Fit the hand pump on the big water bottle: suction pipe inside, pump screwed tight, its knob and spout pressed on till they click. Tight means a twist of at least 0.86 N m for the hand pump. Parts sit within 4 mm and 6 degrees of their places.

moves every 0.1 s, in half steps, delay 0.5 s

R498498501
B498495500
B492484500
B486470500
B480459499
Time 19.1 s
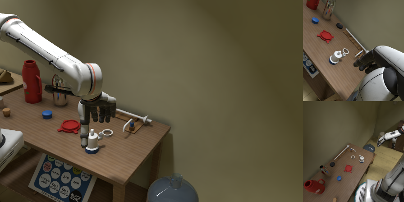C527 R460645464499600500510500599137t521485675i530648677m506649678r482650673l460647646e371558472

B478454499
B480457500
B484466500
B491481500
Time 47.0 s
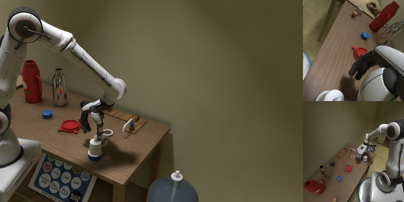C527 R450693529502600498424503565068t519521678i534610678m509610678r486557594l470555585e404562482

R496498472
R494498479
R496500488
hold
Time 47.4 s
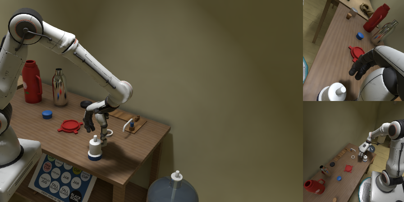C527 R455690522500600500428500570066t521523677i534610678m509610678r486557594l470555585e405561479

hold
hold
hold
R500508500
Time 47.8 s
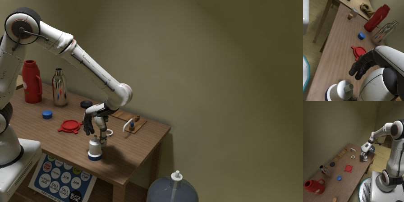C527 R454689517500600500429500570066t521523677i534610678m509610678r486557594l470555585e404560477

R500518500500502500500
R500528500
R499532498
R499532498
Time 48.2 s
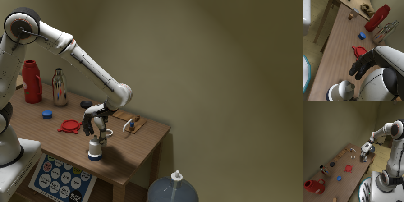C527 R454689517500600500429500570066t521523677i534610678m509610678r486557594l470555585e404560477

R499528498
R500520500
R498514501
hold
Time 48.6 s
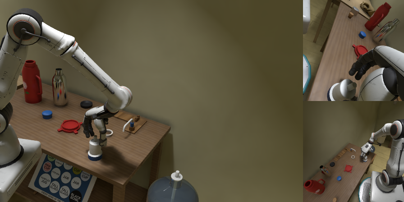C527 R454695516500600500429500571066t521523677i534610678m509610678r486557594l470555585e407562478

R497502500
R499498498503502500500
hold
R500500500500500500500
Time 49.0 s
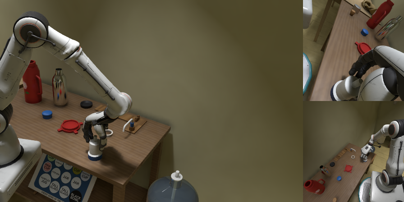C527 R454700516500600500429500571066t521523677i534610678m509610678r486557594l470555585e411563479

hold
Rt500503500i500497500m500497500
R497498500t500509500i500491500m500491500
Rt500512500i500488500m500487500
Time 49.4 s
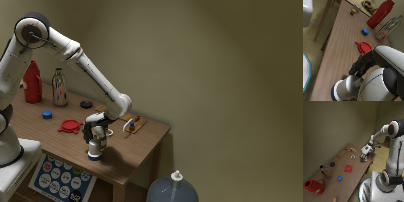C527 R454700516500600501430499571066t521523677i534610678m509610678r486557594l470555585e411564478

Rt500512500i500488500m500487500
Rt500507500i500489500m500503500
Rt501515496i499495498m500494497r500501498l500500498
Rt503532491i498488496m499486494r500500496l500500496
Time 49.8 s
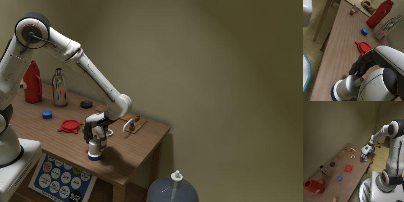C527 R455700516500600501430499571063t521524677i534609678m509608678r486557594l470555585e411564479

Rt506544484i497481493m499479492r500500496l501500496
R500496500t505541486i497479494r500500496l501501496
R498482501t505542486i497477494m499477493r500500496l501501496
R500466500500504500500m499477492r500500496
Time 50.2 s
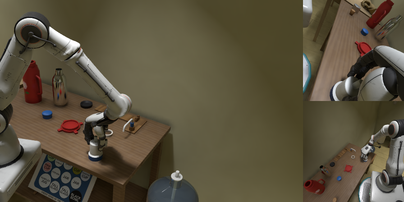C527 R454700516500600501430499571047t520532677i534599679m509601678r486557594l470555584e411563479

R512454496500518500500r499501496l500501497
R525450490500536500500t504542485r499501496l500501497
R537458486500548500500
R546472484500552500500r500501496l500501497
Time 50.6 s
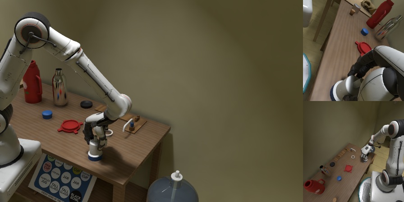C527 R454700516500600501430499571044t521535676i534600678m509601678r486557589l470556580e410563478

R552480482500554500500
R555486483502554499500
R555490483500554497500r500502499l500501499
R553494484499554498500
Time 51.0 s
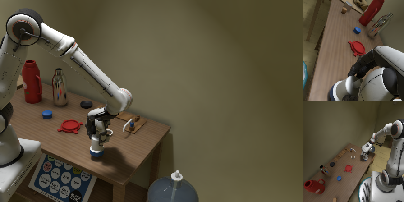C527 R460689515500600500448499585044t521534677i534599678m508600678r486557583l470557575e403560475

R555496483499556498500
R555498483499556496500r499502499
R555498483499554496500
R555500483499554496500
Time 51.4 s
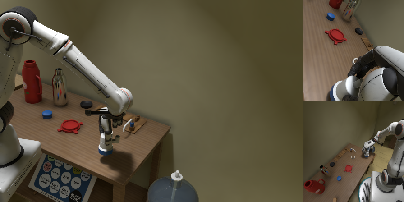C527 R470686512499600501481499598044t521534676i534599678m508600678r486558581l469558573e401559471

R555502483499554496500
R555502483499556496500
R555502483499554496500
R553502484499554496500
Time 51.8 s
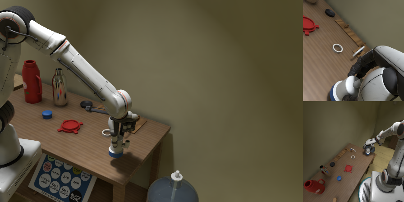C527 R482686508499600500523500597044t521534676i534599678m508600678r486561580l469559572e400558470

R555504485498556497500
R553504487499554498500
R546502487498544497500
R535502490498534497500
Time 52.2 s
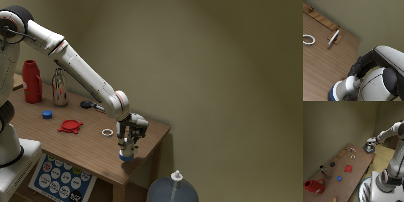C527 R496687504499600501564500577044t521534676i534599678m508600678r485561579l469559572e399558470

R529500492498530497500
R528500494498528497500
R522500496498522497500
R518502497499518498500
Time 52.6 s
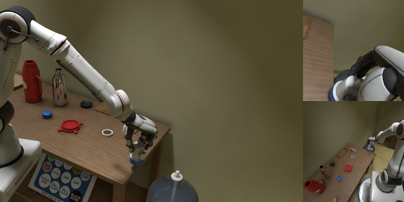C527 R507688501498600501587501549044t521534676i534599678m508600678r485561579l469559572e402559472

R518500497499518498500
R518500497499518498500
R518500497499518498500
R518502494500520500500
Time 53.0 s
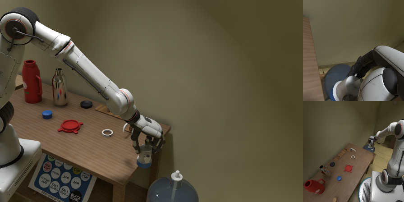C527 R514689498499600500596501527044t521534676i534599678m508600678r485561579l469559572e404560473

R521500491500522500500
R524500492499524498500
R524500492499524498500t503542485i497477493m500478492
R524500492499526498500
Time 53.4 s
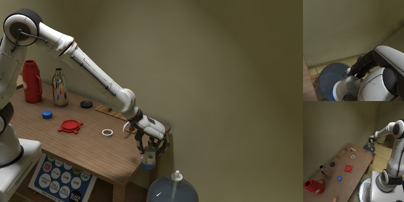C527 R518689498499600500599500515044t521534676i534599678m508600678r485561579l469559572e406561475

R535500490499536498500
R547502486499548498500
R555502483499554498500
R555502483500554500500
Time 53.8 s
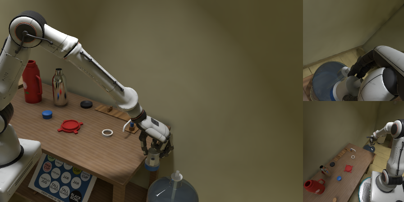C527 R523690496499600500600501496044t521534676i534599678m508600678r485561579l469559572e410563476

R549500485500552500500
R541500488499544498500
R532500493497534500500
R525500493497526500500
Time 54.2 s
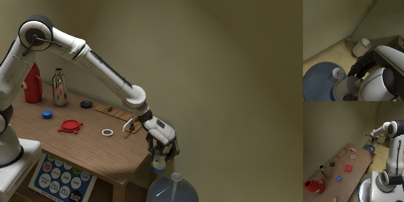C527 R532691493500600501595501469044t520534676i534599678m509600678r485561579l469559572e418568480

R512498496499514498500
hold
R497498500
hold
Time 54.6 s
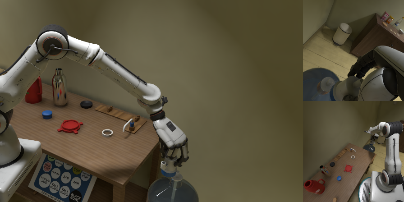C527 R542692490500600501578501438044t520534676i534599678m509600678r485561579l469559572e428576484

R501498502
R510500513
R521506527
R527518535497500500500
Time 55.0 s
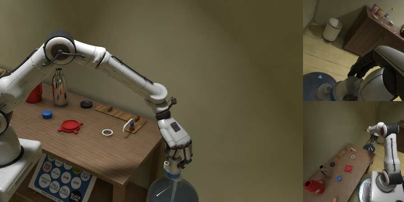C527 R545692489500600500572500431044t520534676i534599678m509600678r485561579l469559572e430578485

R526530533
R516540521
R505544506
R498534501
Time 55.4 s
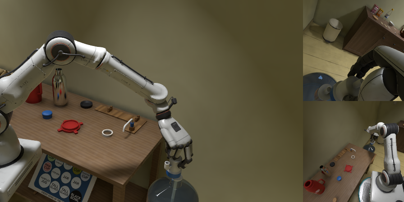C527 R547692491500600500573500431044t520534676i534599678m509600678r485561579l469559572e432580486

R497522500
R497514500
R497514500
R499510498
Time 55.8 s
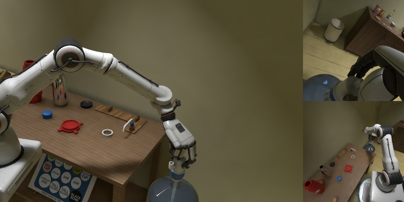C527 R551700497500600499572499431044t520534676i534599678m509600678r485561579l469559572e437587490

R499506498
R496504498
hold
hold
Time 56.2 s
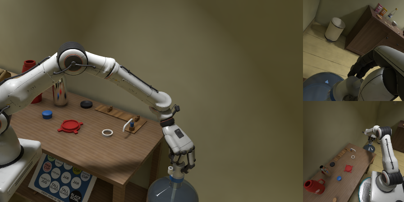C527 R551705497500600499572499431044t520534676i534599678m509600678r485561579l469559572e439589490

R496504498500516500500
R496504498500530500500
R496504498500534500500t505542486
R495504496500534500500
R495504496500536500500
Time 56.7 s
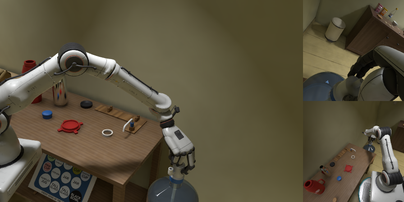C527 R552706497500600499573499431044t521534676i534599678m509600678r485561579l469559572e439589490

R496504498501536502500
R494504499501536502500
R494504499500536500500
R494504499500536500500
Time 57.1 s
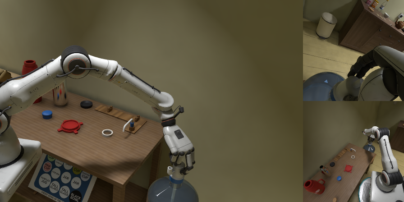C527 R552706497501600499557499418044t520534676i534599678m509600678r485561579l469559572e442595493

R494504499501536502500
R494504499501536502500
R494504499501536502500
R494504499500534500500
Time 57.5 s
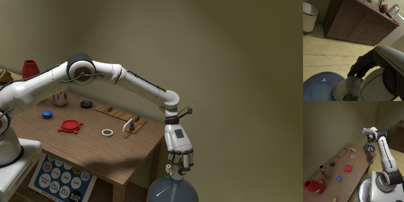C527 R552706497500600499534499406044t520534676i534599678m509600678r485561579l469559572e446603495

R493504501500532500500
R493506501501522502500t506542486i496477494m499478493
hold
hold
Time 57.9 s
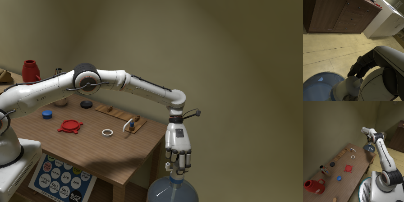C527 R552706497500600499506499400044t520534676i534599678m509600678r485561579l469559572e451615497

hold
R493504501t502522495i498488497m500489497
Rt499500500i500499500m500499500
Rt500499500i500501500m500501500
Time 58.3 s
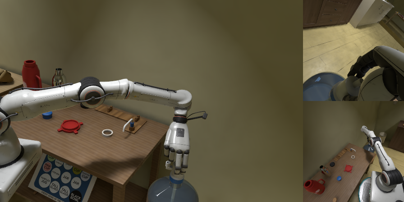C527 R552706497500600499490499400044t521534676i534599678m509600678r485561579l469559572e454626497

Rt500499500i500502500m500502500
Rt500499500i500502500m500502500
R496502501t499498500i500502500m500502500
Rt499491500i499508500m500508500r500497504l501498503
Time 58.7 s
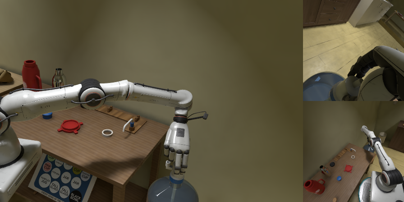C527 R552706497500600499490499400047t522532677i534600678m509600678r485561579l469559572e453626497

R497494500i499511500m500509500r501496505l501496505
R497470500i500507500m500505500r500498509l501498507
R496444498500498500500t500498500i500501500r500499506l501499504
R490428500503492500500l501500502
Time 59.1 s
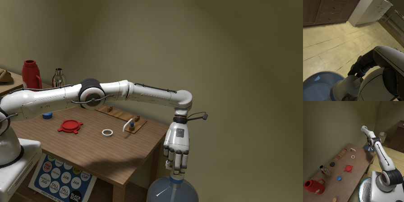C527 R552707497500600499490499401051t522531677i534603678m509603678r485561579l469559572e453626498

R482424499507486502500r500500503l500500502
R474442500511478504500r500500503l500500502
R467468500515472506500t500501500r500500503l500500502
R463486501518470507500r500500503l501500502
